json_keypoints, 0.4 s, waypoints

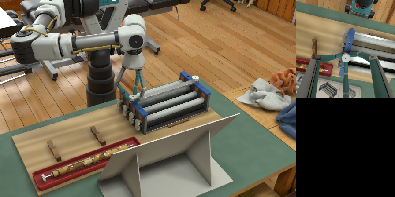R 504 -95 123, 0 0 -100, 30 95 0, 22, tips 0 -16 199, 17 8 199, -14 10 199. Base. Camera 1524 -677 958, -69 44 -58, 51 86 4
{"arm": {"points": [504.1, -95.0, 243.5, 497.3, -114.8, 123.5, 510.0, -74.8, 123.5], "thumb": [0.0, -16.4, 198.7], "index": [17.1, 8.5, 199.0], "middle": [-13.7, 9.5, 198.8]}, "base": [0.0, 0.0, 0.000]}

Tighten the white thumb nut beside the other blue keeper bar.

{"arm": {"points": [502.0, -93.9, 244.3, 500.7, -115.2, 124.3, 504.2, -72.6, 124.3], "thumb": [0.0, -17.5, 198.7], "index": [18.2, 8.6, 199.1], "middle": [-14.9, 9.6, 198.9]}}
